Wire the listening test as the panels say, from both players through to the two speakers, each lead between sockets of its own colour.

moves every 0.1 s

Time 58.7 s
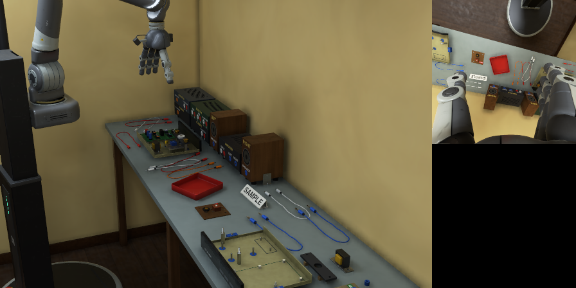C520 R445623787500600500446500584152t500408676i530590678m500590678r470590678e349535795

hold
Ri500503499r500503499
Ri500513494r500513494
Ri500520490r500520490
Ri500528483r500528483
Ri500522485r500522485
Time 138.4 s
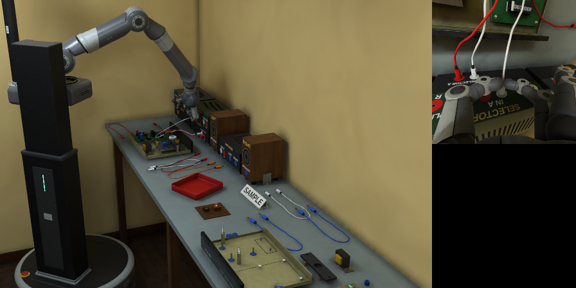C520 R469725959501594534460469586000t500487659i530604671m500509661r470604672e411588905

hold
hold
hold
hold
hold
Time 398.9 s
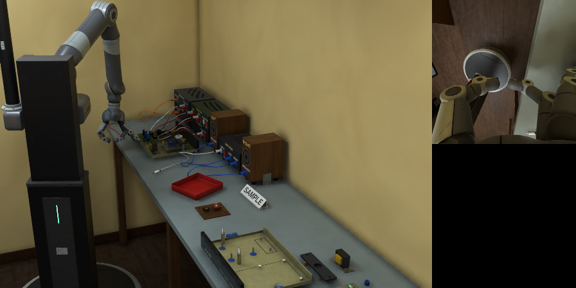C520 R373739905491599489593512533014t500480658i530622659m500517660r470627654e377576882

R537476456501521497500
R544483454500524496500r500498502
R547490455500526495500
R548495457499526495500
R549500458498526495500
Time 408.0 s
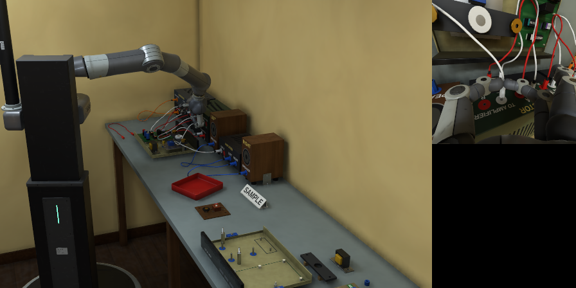C520 R475726938489591540462460583000t500487658i530603672m500508660r470603672e432619838

R503496500503501493500
R504497501503501493500
R504498501502501496500
R505498501
R507499502
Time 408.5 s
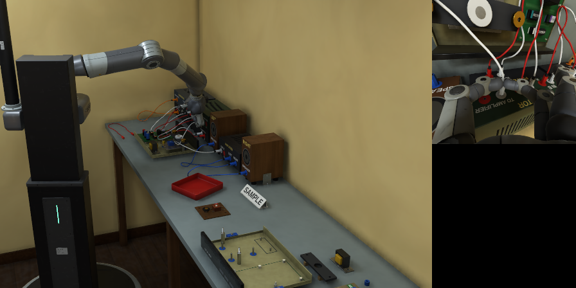C520 R477725938497590543460460582000t500486659i530604671m500508660r470604671e432615836

R508498503
R509498503
R509498503
R511497503
R513496504
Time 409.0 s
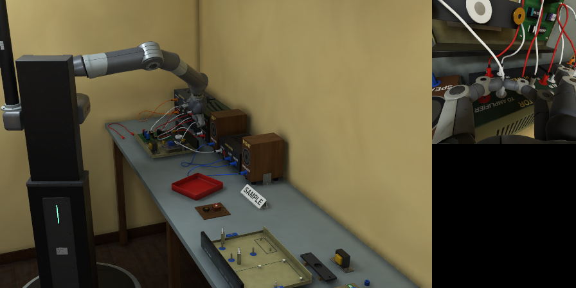C520 R478725939496590543460460582000t500486659i530604671m500508660r470604671e432617837

R515496505
R517496505
R520496506
R502502501500500500500
hold
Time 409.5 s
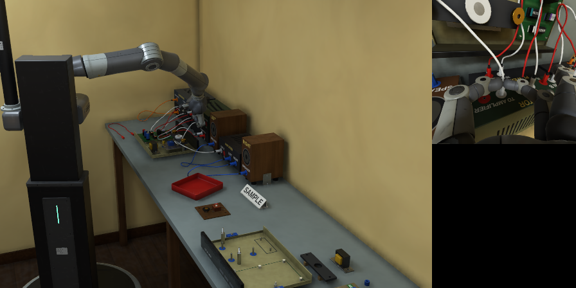C520 R478726939496590543461459583000t500486658i530604671m500508660r470604671e432617837

hold
hold
R502500502
hold
Rt500504498i500501499m500496498r500501499
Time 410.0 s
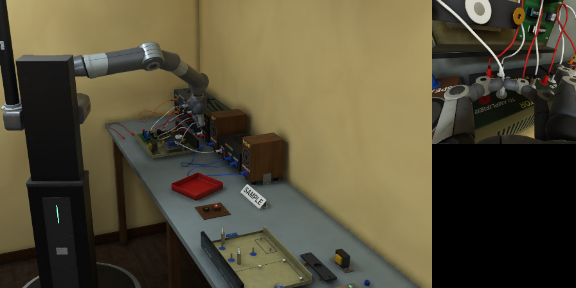C520 R478726939496590542461459583000t500486658i530604671m500509660r470604671e432617837

R500500501t500502499i500505497m500498499r500505497
R498500500t500498500i500512492m500504500r500513492
R497501499t500495500i500514490m500508500r500515490
Rt500494500i500513491m500509501r500514489
R496498498i500508494r500509492
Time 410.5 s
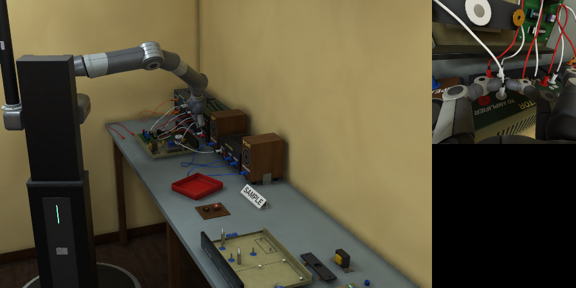C520 R477726939496590543461459583009t500483658i530618662m500515660r470619662e432616837

R494495496499502500500i500506496m500503500
R485491496498506500500i500504497
R474489498497510500500
R460492504496515501500e480453522
R451497510495519501500
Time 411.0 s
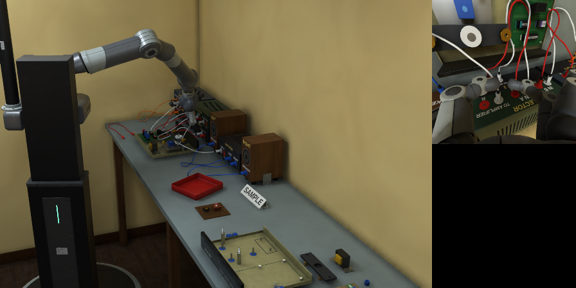C520 R466722938502592539474463589014t500480658i530625657m500518660r470624657e428601840

R449501516494520501500
R452504518494521501500
R454506519494521502500
R454508521495521502500
R455509522495521502500
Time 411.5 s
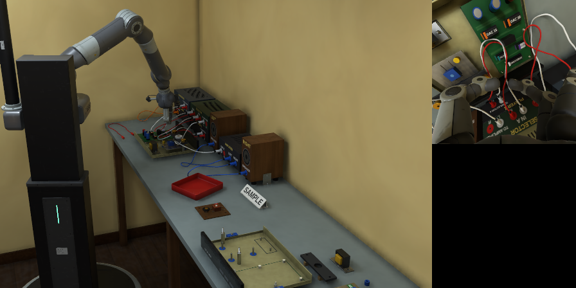C520 R439725947512595527512471595014t500480658i530625657m500518660r470624657e405586867

R452511524494523503500
R450513526494525504500
R448516528495525505500
R447517528496525505500
R449517528497525505500
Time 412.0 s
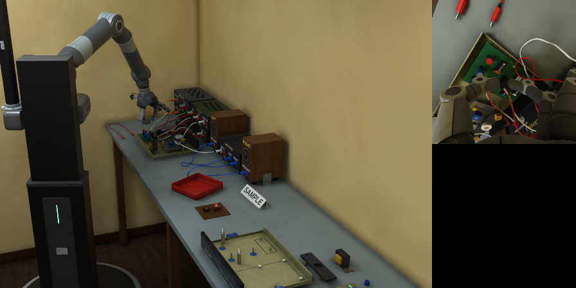C520 R412733961513599512557483581014t500480658i530625657m500518660r470624657e380592890

R450518528497524505500
R455519526498520505500
R461517522499517504500
R471514516500513503500
R480511511500509502500
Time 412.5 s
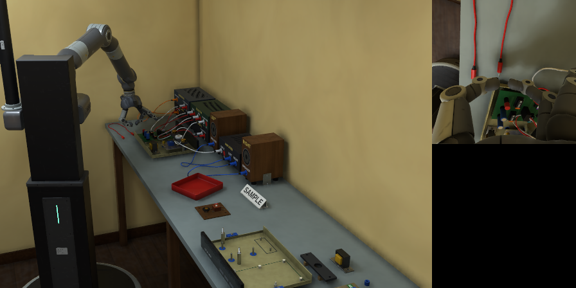C520 R389742974507600504583492555014t500480658i530625657m500518660r470624657e365606900

R488508507500506502500
R493505504500503501500
hold
hold
hold
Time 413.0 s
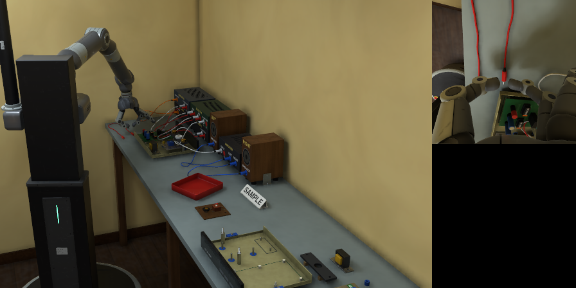C520 R385744976506600503586493550014t500480658i530625657m500518660r470624657e363610902

R500502502
R499505504
R499510506
R499515507
R499518506501499500500
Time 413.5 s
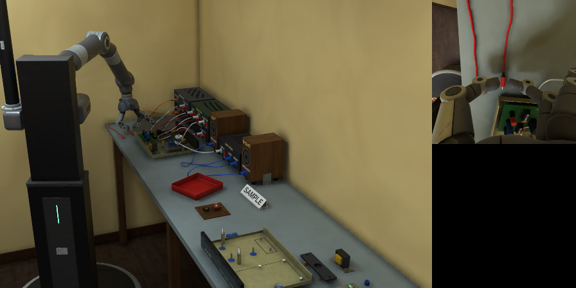C520 R385749978506600503586493550014t500480658i530625657m500518660r470624657e363616903

R500518504t500505500m500496500
R500513502t500506500m500495500
R500508500m500495500
R500503500t500504500m500495500
Rt500504500m500495500
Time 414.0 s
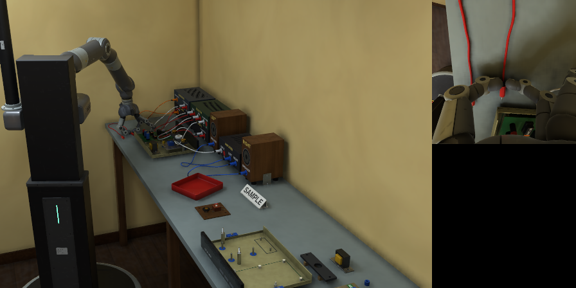C520 R385755979506600504586493551003t500486658i530625657m500512660r470624657e363622903

R500500500t500504500m500495500
Rt500501500m500499500
R500499500t500501498i500499501m500497497r500499501
R500498500t500503497i500496503m500494496r500496503
R500494500i500495505m500494497r500495504
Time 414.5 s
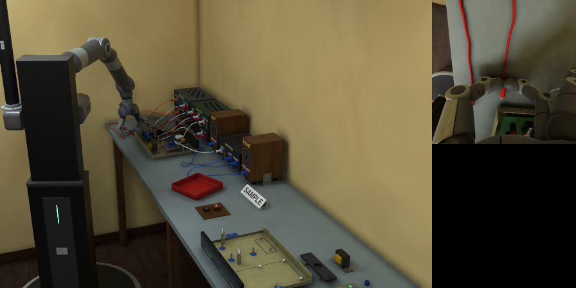C520 R385755979506600504586493551000t500487658i530623658m500510660r470623658e363621903

R500489500i500495505m500494497r500495505
R500484500t500504498i500492506m500493497r500495504
R500484499r500492506
R500487500t500505498m500492496r500492506e503490498
R500491500t500505497i500501500m500491495r500492505
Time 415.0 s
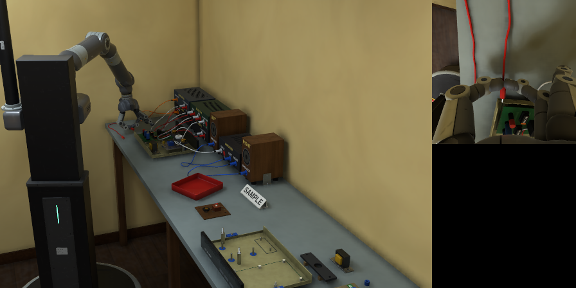C520 R385747979506600504586493551000t500488658i530609669m500509660r470614665e364615903

R500495500t500506497i500502498r500492505
Ri500501499m500490494r500492505
Rt500506496i500497502r500492505
Ri500492505r500492505
R501499500i500493504r500492504
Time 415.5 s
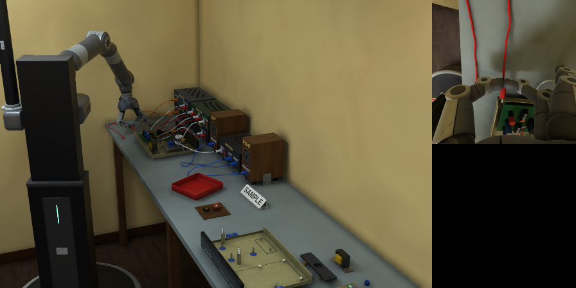C520 R385746979506600504586493551000t500488658i530608670m500509660r470602673e364614902

R500492500t500505497m500491495r500494503
R500482499500499500500i500497502r500496502
R500466497500493500500i500496502r500497501
R500451494500487501500
R500437491499480501500i500499500
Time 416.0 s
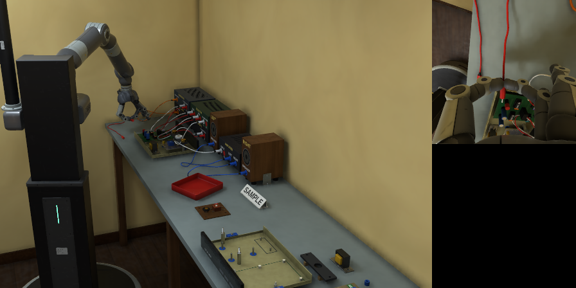C520 R385732978505600505580493559000t500488658i530599675m500509660r470595676e365601899

R499430488499474500500t500506497i500498500m500489494
R498427488499471500500t500507496i500498501m500488493
R499426487499470500500i500496502
R500426487499470500500e510457467
R499427487498470501500
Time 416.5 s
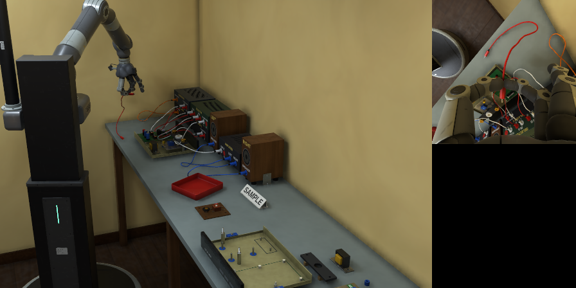C520 R384693972503600507539492592000t500488658i530596676m500509660r470594676e369573883

R499427488498470501500
R499427488499470500500
R499427487499471500500
R499426487498471500500
R499426489498474500500
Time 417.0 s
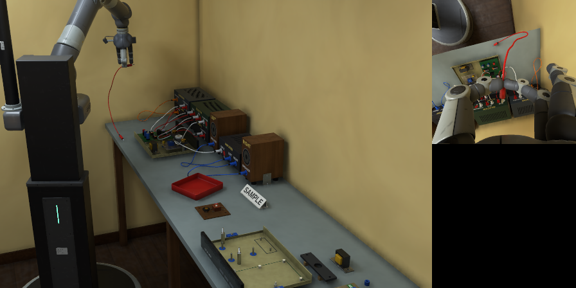C520 R384653964499600507484493598000t500488658i530595676m500509660r470594676e369556866

R499427492499479501500
R500427494499487501500
R501428495499494500500
R504433492499497500500
R509441485
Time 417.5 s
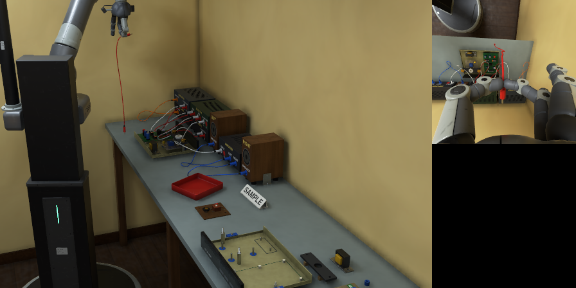C520 R384614960498600506462493592000t500488658i530595676m500509660r470594676e365550859

R515457476
R521472467
R526486458
R530495450
R534500443
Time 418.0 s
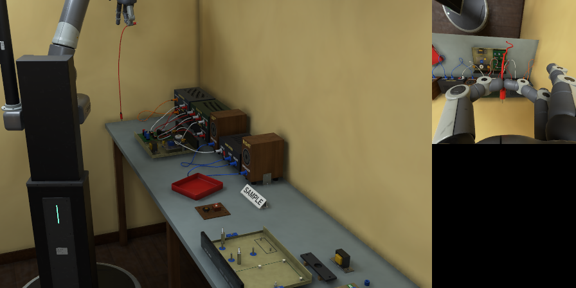C520 R396600941497600506462493592000t500488658i530595676m500509660r470594676e364542844

R537500438
R538500436
R538500436
R539500436
R539499436
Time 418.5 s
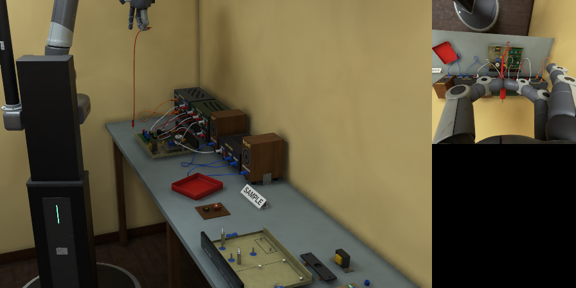C520 R417601906497600507462493592000t500488658i530595676m500509660r470594676e357535825

R539499437
R539500437
R538500438
R536500441
R531500448
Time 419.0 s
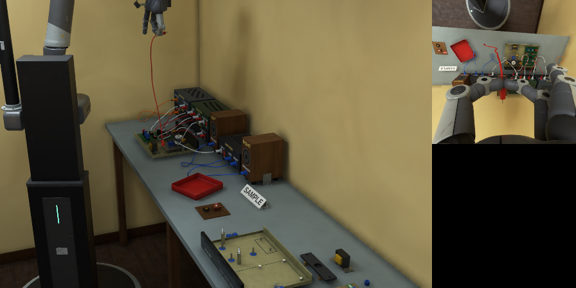C520 R438600872497600507462493592000t500488658i530595676m500508660r470594676e355534817

R527501456
R522507466
R517517474
R512532483i500499500m500490494
R509545492t500505497m500491495
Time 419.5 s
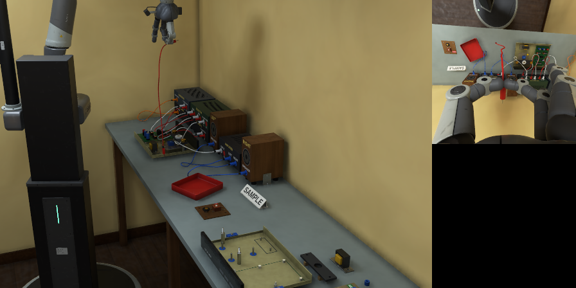C520 R450608854497600506462493592000t500488658i530595676m500509660r470594676e359534816

R509556499m500492496e514502500
R510564503m500491495
R513567505t500506496m500490494
R514566507501500500500t500507496m500489493
R517565508502500501500m500488493
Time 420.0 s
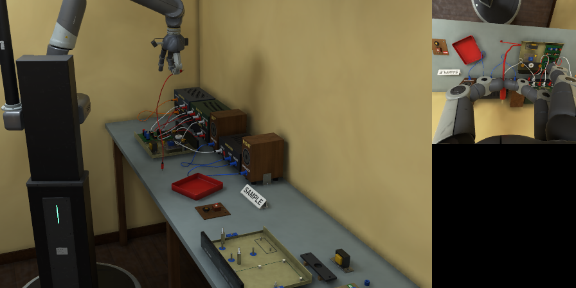C520 R456642855496600506462493592000t500488658i530594676m500509660r470594676e372538819

R520564508503499501500
R522564508503499502500
R523563509503499502500
R525562511503499501500
R527562511503499501500
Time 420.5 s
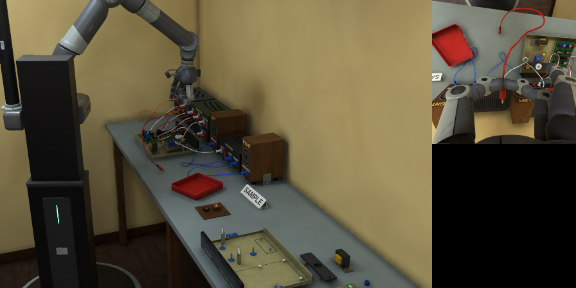C520 R468677860491599510461487591000t500488658i530594676m500508660r470594676e397553826

R528562511504499502500
R528561511504499502500
R529561512503499502500
R530560513503499501500
R530561513
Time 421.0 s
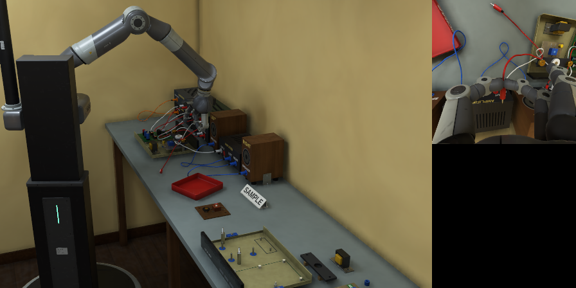C520 R483711866485598515460480590000t500488658i530594676m500508660r470594676e422581830

R529560512502500500500
R526556511
R523550510
R517540508
R512529506
